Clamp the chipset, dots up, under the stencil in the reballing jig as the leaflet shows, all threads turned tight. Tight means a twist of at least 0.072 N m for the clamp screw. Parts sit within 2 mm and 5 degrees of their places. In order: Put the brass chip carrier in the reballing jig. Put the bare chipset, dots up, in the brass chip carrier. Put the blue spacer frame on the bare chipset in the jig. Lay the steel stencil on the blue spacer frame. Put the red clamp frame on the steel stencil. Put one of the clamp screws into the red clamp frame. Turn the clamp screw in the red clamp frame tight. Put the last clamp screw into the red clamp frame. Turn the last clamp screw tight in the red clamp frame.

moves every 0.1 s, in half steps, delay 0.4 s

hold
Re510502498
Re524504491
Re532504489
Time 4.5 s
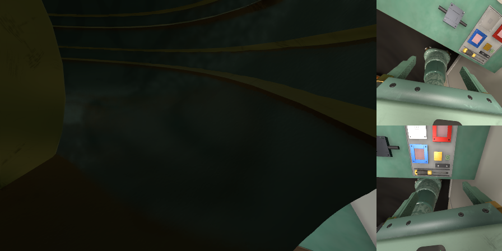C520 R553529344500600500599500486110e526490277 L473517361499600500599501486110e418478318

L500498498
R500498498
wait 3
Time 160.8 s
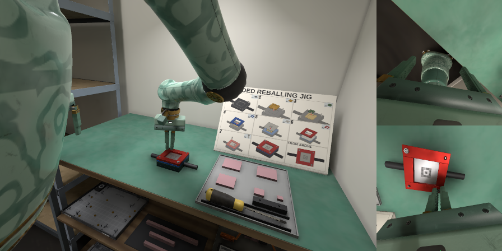C520 R487588411500600500401500513007e519514348 L397567387499600500599501511110e341518344

R500500498498614500500
R500500498498614500500
R500500498498616500500
R500500500498616500500e490512494
R500500500498616500500
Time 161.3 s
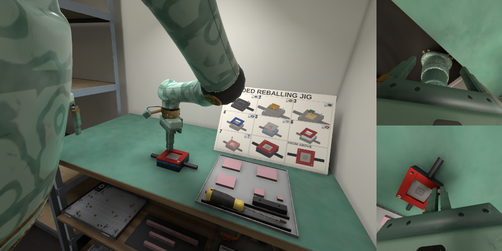C520 R487588411500600500467500594007e519515347 L397567387499600500599501511110e341518344

R500500500500616500500
R500500500500616500500
R500500500498614500500
R500500500498614500500
R500500500500616500500
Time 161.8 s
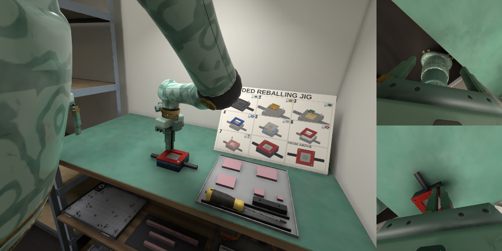C520 R487588410500600500568500573007e517518346 L397567387499600500599501511110e341518344

R502500500500616500500
R502500498500618500500
R502500498500616500500
R500500498500614500500
R500500500498616500500
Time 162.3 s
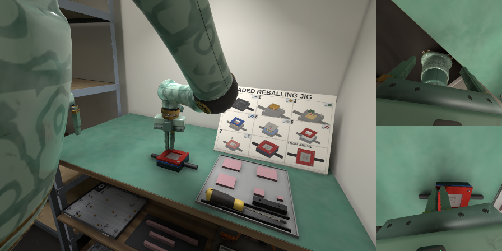C520 R487588411500600500596500473007e515520345 L397567387499600500599501511110e341518344

R502500500498616500500
R500500498500608500500
R500500500502566498500
R500500500500524498500
R500500500500506500500
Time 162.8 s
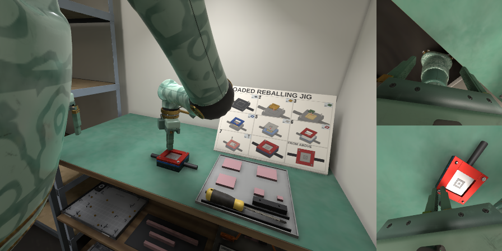C520 R487588411500600500520500402008e513522343 L397567387499600500599501511110e341518344

hold
hold
R500500500500500500523
hold
hold
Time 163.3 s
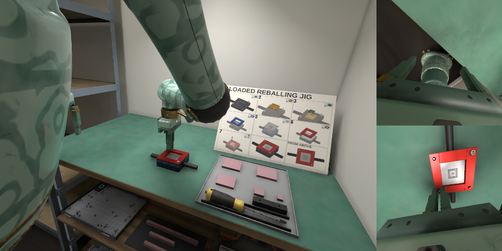C520 R487588410500600500468500405007e511524342 L397567387499600500599501511110e341518344

hold
R498496500
R500484500
R500468498500498500500
R500450492500486500500
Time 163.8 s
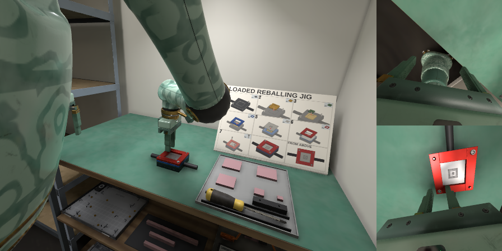C520 R487588410500600500468500405030e511524342 L397567387499600500599501511110e341518344

R499438486500474500500
R499432480500470500500
R499434476500470500500
R499446478498468500500
R499462482498470500500
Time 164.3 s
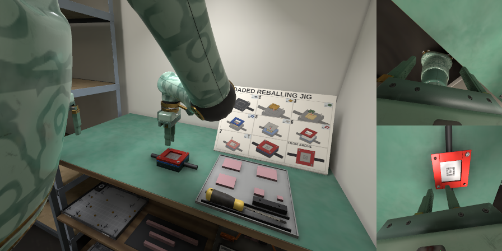C520 R487581410500600500472500404030e514523342 L397567387499600500599501511110e341518344

R500480490498482500500
hold
hold
hold
hold
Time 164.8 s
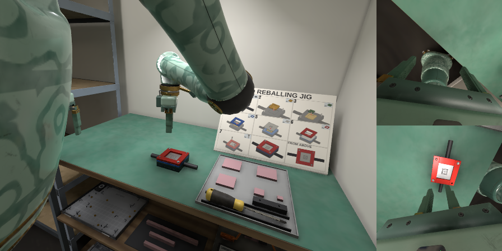C520 R487566404500600501502501400030e521518341 L397567387499600500599501511110e341518344

hold
hold
hold
hold
hold
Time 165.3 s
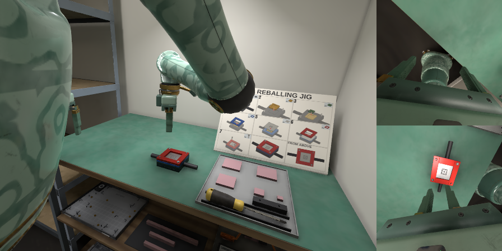C520 R487565404500600500503500400030e522518341 L397567387499600500599501511110e341518344

hold
hold
hold
hold
hold
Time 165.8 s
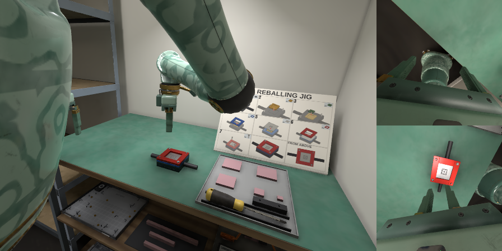C520 R487565404500600500503500400030e522518341 L397567387499600500599501511110e341518344

done
